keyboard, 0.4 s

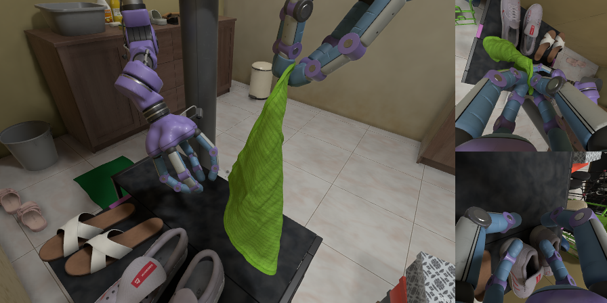R -53 425 438, 52 80 -32, 0 -37 -93, 49, tips 0 -35 179, 34 0 179, 0 34 179, -35 0 179. L 82 88 302, -47 87 -12, -73 -46 -50, 0, tips 0 6 180, 15 -5 179, 4 -13 181, -10 -3 181. Camera 572, 3 60 80, 100 -5 0

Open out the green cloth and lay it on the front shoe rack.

R> d5 r34 s1 k11 e4 l10
